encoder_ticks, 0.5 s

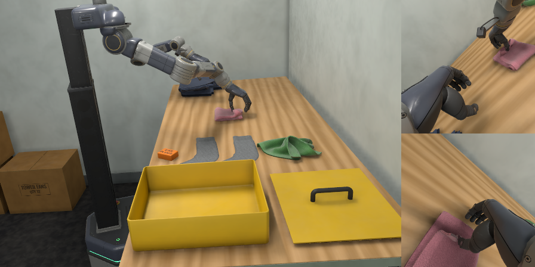R joints 24 64 -94 66 31 -62 75, 623 -136 40, -2 1 -100, 96 -29 -2, 47, tips 14 16 125, 21 78 126, 4 78 125, -13 79 122, -28 80 109. L joints 56 53 -84 105 44 -58 14, 523 129 159, 15 -8 -99, -86 49 -17, 45, tips 15 -17 124, 21 -77 126, 4 -77 125, -12 -78 122, -28 -79 109. Torso joints 626. Base. Camera 53 -1817 639, 19 91 -38, 97 -24 -8
2326,2772,978,2797,2403,1337,2904,47,14,16,125,21,78,126,4,78,125,-13,79,122,-28,80,109,2689,2655,1089,3239,2550,1394,2212,45,15,-17,124,21,-77,126,4,-77,125,-12,-78,122,-28,-79,109,626,0,0,2048

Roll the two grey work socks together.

2327,2769,971,2801,2366,1345,2927,55,15,12,125,21,82,126,4,82,125,-13,83,122,-28,85,109,2689,2655,1089,3238,2550,1394,2212,45,15,-17,124,21,-77,126,4,-77,125,-12,-78,122,-28,-80,109,626,0,0,2048
